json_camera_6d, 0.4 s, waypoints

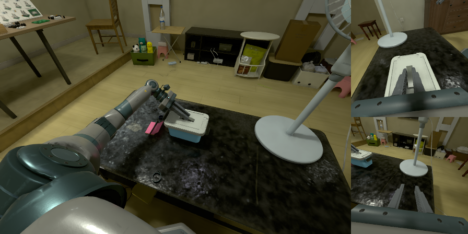R 556 296 366, 14 -19 97, 98 13 -12, 36. L 66 -5 850, 78 60 20, -34 66 -67, 17. Base. Head 35 44. Camera 744, 0 -72 -70
{"right": {"position": [0.556, 0.296, 0.366], "rotation": [0.099, -0.974, -0.202, 0.985, 0.125, -0.120], "gripper": 0.036}, "left": {"position": [0.066, -0.005, 0.850], "rotation": [0.533, -0.452, -0.715, -0.339, 0.660, -0.670], "gripper": 0.017}, "base": [0.000, 0.000, 0.000], "head": [0.614, 0.771]}

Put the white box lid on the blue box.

{"right": {"position": [0.556, 0.296, 0.366], "rotation": [0.099, -0.974, -0.202, 0.985, 0.125, -0.120], "gripper": 0.036}, "left": {"position": [0.067, 0.001, 0.855], "rotation": [0.533, -0.453, -0.715, -0.339, 0.659, -0.671], "gripper": 0.039}, "base": [0.000, 0.000, 0.000], "head": [0.612, 0.771]}
